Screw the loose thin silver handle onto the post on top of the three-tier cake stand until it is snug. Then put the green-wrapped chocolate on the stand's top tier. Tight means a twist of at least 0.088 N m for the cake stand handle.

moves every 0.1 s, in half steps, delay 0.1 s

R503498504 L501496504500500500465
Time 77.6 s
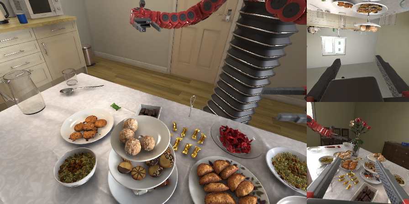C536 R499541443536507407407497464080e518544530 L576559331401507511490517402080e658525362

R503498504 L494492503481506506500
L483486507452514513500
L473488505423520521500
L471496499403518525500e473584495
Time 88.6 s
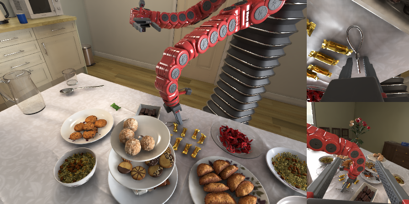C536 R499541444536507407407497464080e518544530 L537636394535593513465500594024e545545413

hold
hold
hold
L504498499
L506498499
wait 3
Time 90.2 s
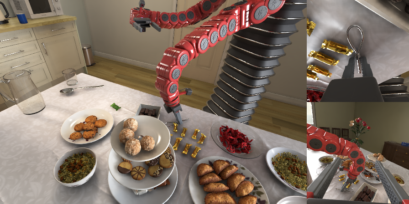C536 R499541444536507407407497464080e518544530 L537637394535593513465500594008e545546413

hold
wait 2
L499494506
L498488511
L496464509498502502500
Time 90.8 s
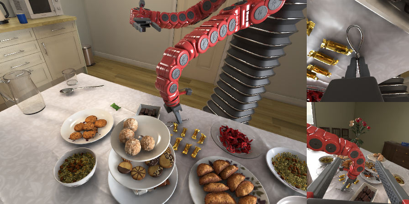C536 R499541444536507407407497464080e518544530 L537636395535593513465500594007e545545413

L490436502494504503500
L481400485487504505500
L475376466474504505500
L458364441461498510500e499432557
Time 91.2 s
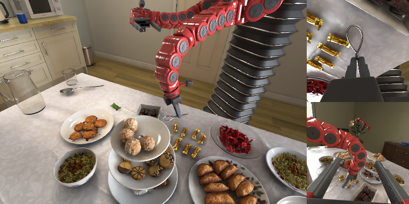C536 R499541444536507407407497464080e518544530 L534624394533594508466503594007e543535417

L450364422448488514500e505458556
L441368407441472524500
L437370396435458533500
L436378390435448545500
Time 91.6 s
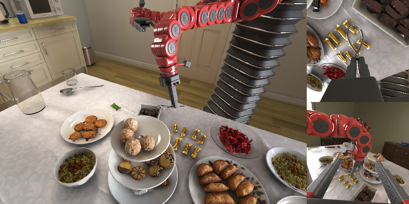C536 R499541444536507407407497464080e518544530 L525601380523596482455527585007e543524426

R504498499 L437380386437442555500
L436386382441442564500e525524483
L438392380445444572500e533548459
L438408380449456573500e539568439
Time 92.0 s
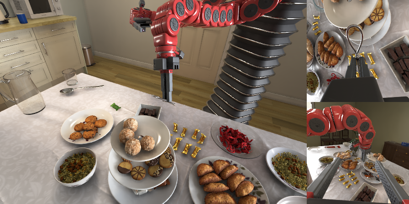C536 R499541444536507407407497464080e518544530 L514580360504587451420532551007e546523428

L432426383453470572500e534570434
L431452387459486563500e525562442
L435474395463498550500e508550458
L445492415470506532500e495532476
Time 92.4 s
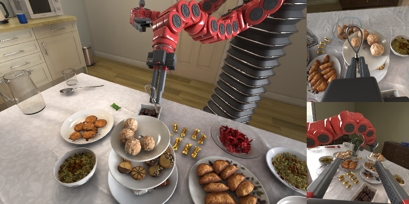C536 R499541444536507407407497464080e518544530 L502568338483568428404507529007e552533418

L460502439479510518500
L479506467487508509500
L489500488
hold
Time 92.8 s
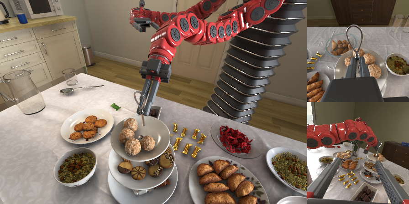C536 R499541444536507407407497464080e518544530 L495568328473556422405500532007e551537414

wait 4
L502498502
hold
hold
L502500500500508500500
L501502496500516500500
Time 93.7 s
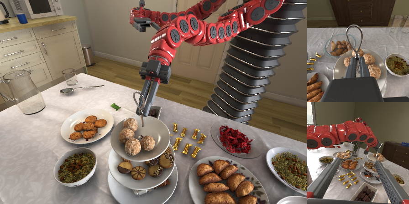C536 R499541444536507407407497464080e518544530 L495569328473556422406500533007e551538414

L498504492500526500500e539524462
L496506491500534500500
L496508491500538500500
L497510493500540500500
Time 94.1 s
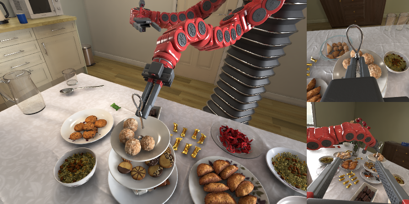C536 R499541444536507407407497464080e518544530 L494570327463556426411500545007e558541408

L497508493500540502500
L497508493500538502500
L497506494500534502500
L499504496500526502500
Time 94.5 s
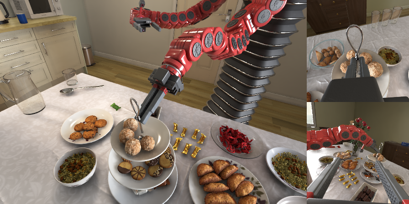C536 R499541444536507407407497464080e518544530 L493572325447556437424500565007e568545398

L500500498500516502500
hold
hold
hold
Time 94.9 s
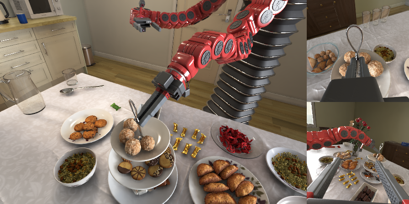C536 R499541444536507407407497464080e518544530 L492573324439556444432500573007e572547394

L507498503495500505500
L509500504488500511500
L512502508481500520500
L510498510478500525500
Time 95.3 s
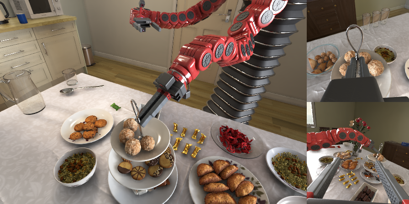C536 R499541444536507407407497464080e518544530 L493573325437551441432500573006e574549394

L508504509481500520500
L503506506488500512500
L500508502
hold
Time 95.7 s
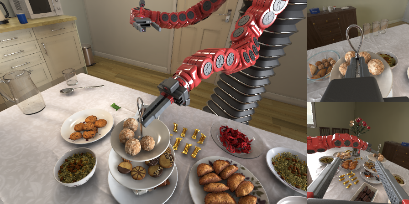C536 R499541444536507407407497464080e518544530 L494574326432538437432500573006e581558396

L502502500
hold
hold
hold
L504502499502516500500
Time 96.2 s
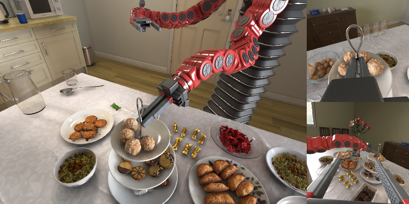C536 R499541444536507407407497464080e518544530 L494575326432537437432501573006e581559396

L504502499502532500500
L504502499502544500500
L506502499500546500500
L504502499500546500500
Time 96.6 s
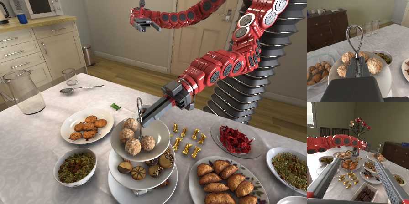C536 R499541444536507407407497464080e518544530 L494575326423538448444500583007e585560391

L504500499500544498500
L502496500500530498500
hold
L502494502
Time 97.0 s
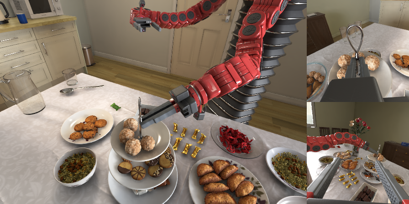C536 R499541444536507407407497464080e518544530 L494575326412537470468500595007e587559383

hold
L504494499500500500500
L504494499
hold
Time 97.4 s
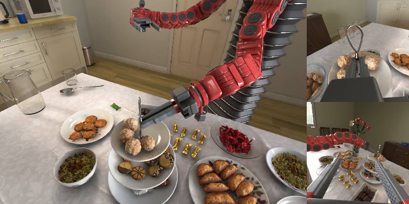C536 R499541444536507407407497464080e518544530 L494575326412538472469500595007e587559382

hold
L502494500500500500510
L502494500500500500507
hold
L502496502
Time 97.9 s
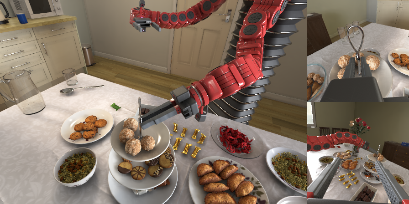C536 R499541444536507407407497464080e518544530 L494574326412538472469500595016e587559382

L501494504
L501490504
L500484502
L502482502
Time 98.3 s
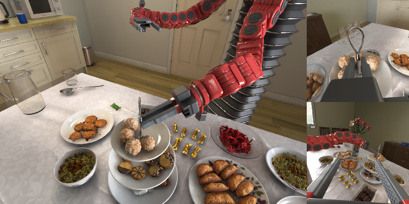C536 R499541444536507407407497464080e518544530 L494574326412538472469500595014e587558382

L502480502507496497530
L500474502524486485500
L500468502536474477500
L500464502544466473500
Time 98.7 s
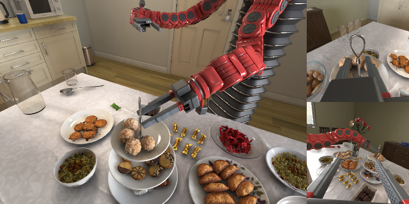C536 R499541444536507407407497464080e518544530 L494570326415544471465493593041e586555381

L502462502544460473500
L502460500542456474500
L504464501539454472500
L505466503537450472500
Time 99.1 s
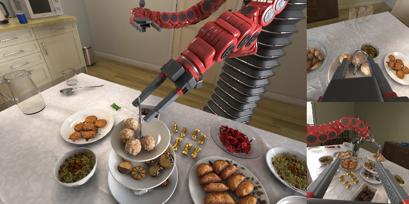C536 R499541444536507407407497464080e518544530 L494564325432565467441478578044e574537383

L505468507535448473500
L504470511531448472500
Re496500501 L504470511531442482500e427374512
L503474507535430501500e456422504
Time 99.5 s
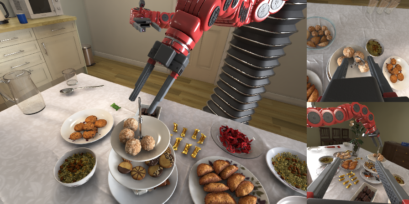C536 R499541444536507407407497464080e518544530 L494559326454582465417474549044e557513389

L506486501532430516472e483472495
L504494499520454517500
hold
hold
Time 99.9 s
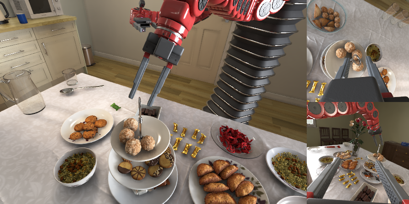C536 R499541444536507407407497464080e518545530 L494556326461585463408463512028e552504390

hold
hold
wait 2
L502498502482538483500
L502496502465574468500
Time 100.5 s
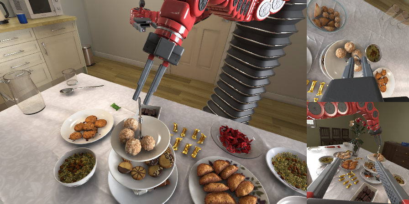C536 R499541444536507407407497464080e518545530 L494556326461585463408463513016e552505390

L504498501455600458500
L502500502453606456500
L504500501452606454500
L504500499450606455500
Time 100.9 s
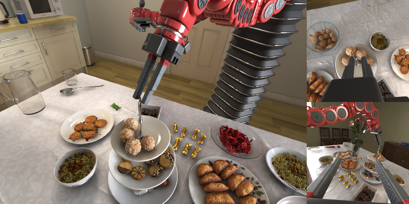C536 R499541444536507407407497464080e518545530 L494556326461585464429497570016e553510387

L504500499450606455500
L502498500450608455500
L502496500450608455500
L502496500451608457500
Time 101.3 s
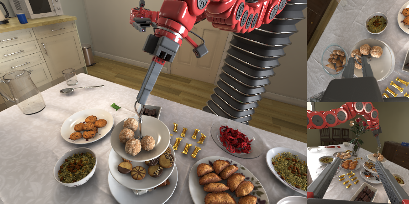C536 R499541444536507407407497464080e518545530 L494557326462585464491535593016e554513385

L502496502451606457500
L502496502451606457500
L500496502450606455500
L500498502450608455500
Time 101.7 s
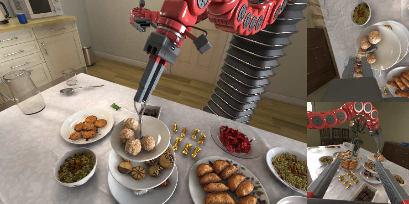C536 R499541444536507407407497464080e518545530 L494556326461585464558553562016e556514383

L502498502450608455500
L502498502450608455500
L502498502450606455500
L502498502453600458528
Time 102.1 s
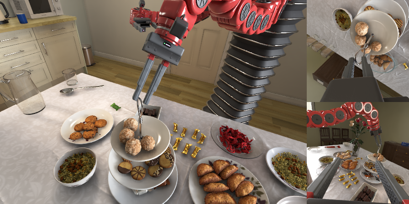C536 R499541444536507407407497464080e518545530 L494556326461585464592539493016e557513382

L505498503468570472500
L504500501485536485500
L504500501
hold
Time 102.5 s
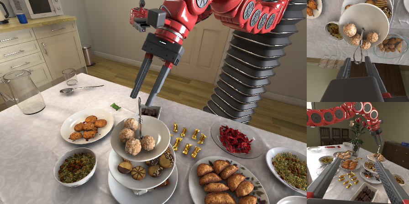C536 R499541444536507407407497464080e518545530 L494556326461585464586519452038e559511381

hold
L502498502503492504500
L502498502518460517500
L500498502535424534500
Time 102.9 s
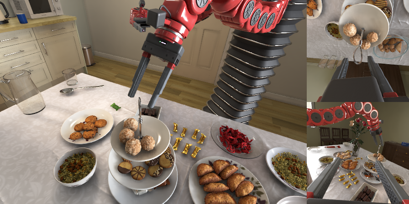C536 R499541444536507407407497464080e518545530 L494556326461585464587521455044e559511381

L500496502547398544500
L501496504552388547500
L500494502552386547500
L502494502552386549500
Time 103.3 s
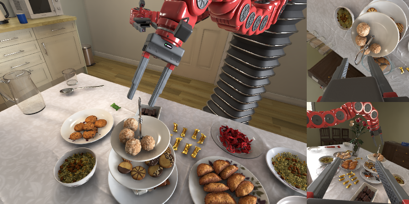C536 R499541444536507407407497464080e518545530 L494557326461585464585548521044e557513382

L502496502552386549500
L502496502552386547500
L500498502552386547500
L500498502552386547500
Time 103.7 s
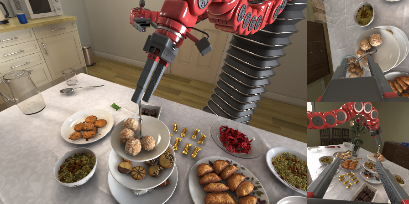C536 R499541444536507407407497464080e518545530 L494556326461585464531549582044e556514383

L502498502552386549500
L502496502552386549500
L502496500552386547500
L502496502552388547500
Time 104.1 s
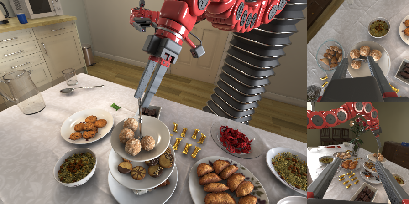C536 R499541444536507407407497464080e518545530 L494557326461585464456517588044e554513385

L502496502552388547500
L504500501552386549500
L502496502552386549500
L503498504552386547500e489466514
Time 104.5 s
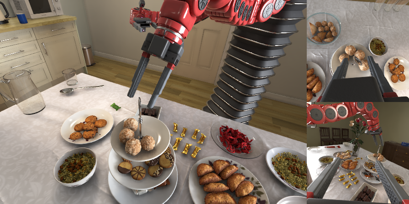C536 R499541444536507407407497464080e518545530 L494556326461585464410474536044e553508388

Re498498500 L503496504552386547500e493470507
L504498501552386547500e494486503
Re496500501 L504496501552386549500e498496498
Re494500501 L502496502552386549500e497496496
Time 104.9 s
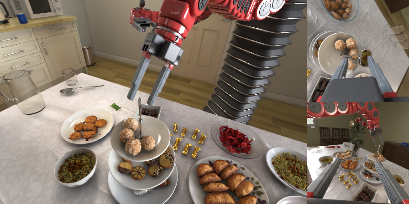C536 R499541444536507407407497464080e518544530 L494556326462585464424449461044e552504390

L502498502552386549500e498494498
Re494498501 L502496502552386549500e499498496
Re496498503 L502496502552388549500e497496496
L502498502552388549500e499498496
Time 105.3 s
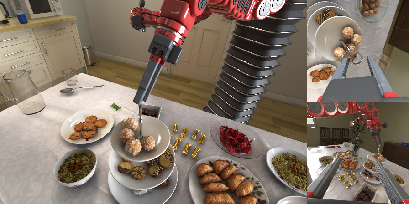C536 R499541444536507407407497464080e518545530 L494556326461585464488457411044e552503390

L502496502552386549500e498486500
L502498502550392545500e496492501
L503498504534426530500
L502498502517464515500
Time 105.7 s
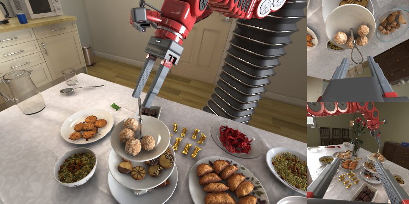C536 R499541444536507407407497464080e518544530 L494556326461585464557492419044e552503390

hold
L502498502500498500472
L503498504
hold
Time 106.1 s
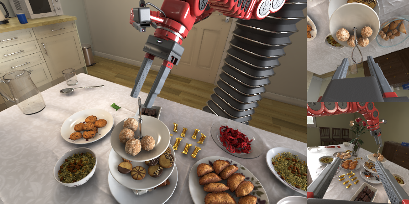C536 R499541444536507407407497464080e518544530 L494556326461585464565497424036e552502390

hold
hold
hold
hold
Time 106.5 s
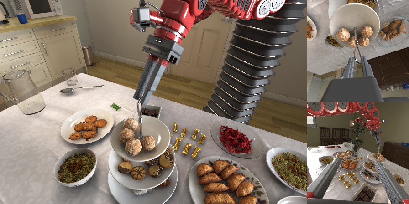C536 R499541444536507407407497464080e518544530 L494556326462585464565497424016e551502390

hold
L502498500483540485500e500524490
L504498499463578468500
L504500499451606457500
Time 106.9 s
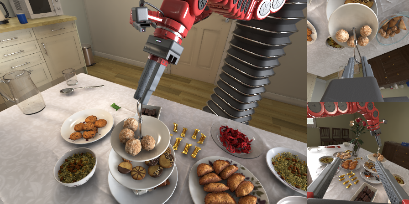C536 R499541444536507407407497464080e518544530 L494556326461585464554489417016e552503390

L504500499448612453500
L504498501448614451500
L504496501448614451500
L502498502448614451497
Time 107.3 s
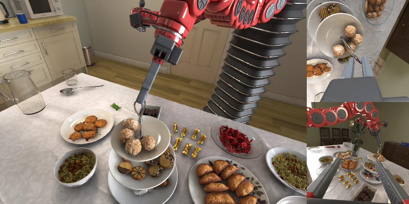C536 R499541444536507407407497464080e518544530 L494556326461585463482454413016e553511387

L502498502450614453509
L502498502448614453500
L502498502448612453500
L502498502448612451500
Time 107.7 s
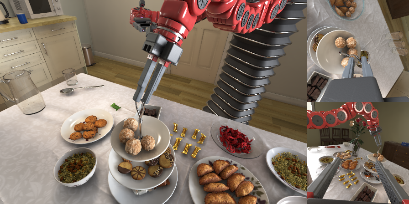C536 R499541444536507407407497464080e518544530 L494556326461585464421449466015e555513384

L502498502448614451500
L502498502448614451500
L502498502448614451500
L502498502448612451500
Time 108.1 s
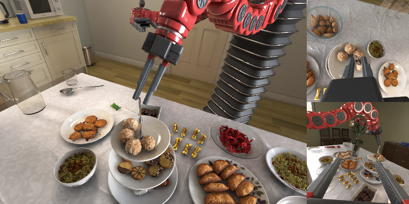C536 R499541444536507407407497464080e518544530 L494556326461585464412477541015e556514383

L502498500448612451500
L502498500448614453500e514482487
L504496499448614453500
L504496501448614453500
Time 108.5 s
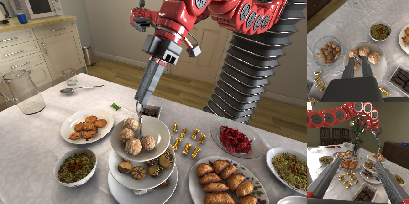C536 R499541444536507407407497464080e518544530 L494557326461585464460520590015e557513382

Re494498501 L502496502448612453500e518458486
L502498502448612451500
L502496502448614451500e510456490
L504496501448614453500
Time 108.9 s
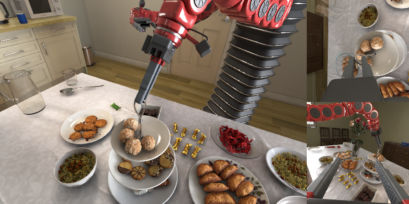C536 R499541444536507407407497464080e518544530 L494557326462585464535550579015e561507379

Re498500500 L503496504448614453500e502490498
Re496500499 L505496503448614453500e498500500
Re496500499 L503498504448614453500e496500501
L502498502448614451500e496494499
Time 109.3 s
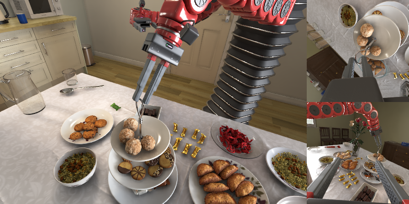C536 R499541444536507407407497464080e518545530 L494556326461585464587547517015e562504379

L502498502450606455529
L504498501465574468500
hold
hold
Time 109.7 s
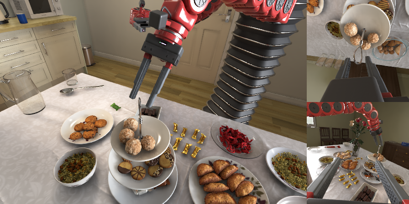C536 R499541444536507407407497464080e518545529 L494557326462585464587521456041e562501378

Re494498501 L501496504503496504500e494508501
Re494498501 L501496504518462517500e491524504
L501498504535424532500
L501500504547396544500
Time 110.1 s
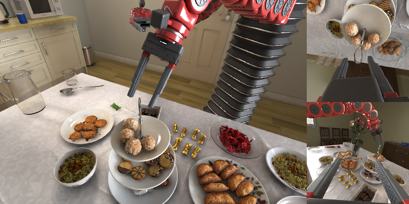C536 R499541444536507407407497464080e518545530 L494556326461585464590527467044e562503378

L502498502552388547500
L500498502552386547500
L502498502552386547500
L502496502552386547500
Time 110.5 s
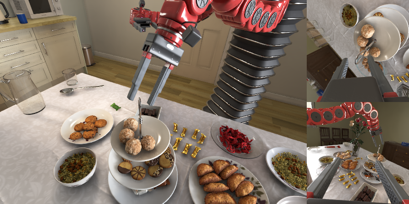C536 R499541444536507407407497464080e518545529 L494556326461585464575552541044e559510380

L502498502552386547500
L502494500552386547500
L502496502552386547500
L502496502552386547500
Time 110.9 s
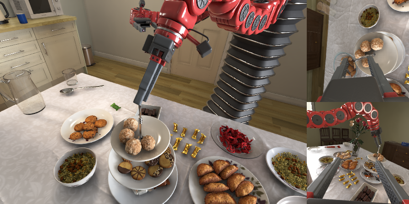C536 R499541444536507407407497464080e518545529 L494557326461585464511543590044e557513382

L502498502550386547500
L500498502552386549500
L500498502552386549500
L502496502552386549500
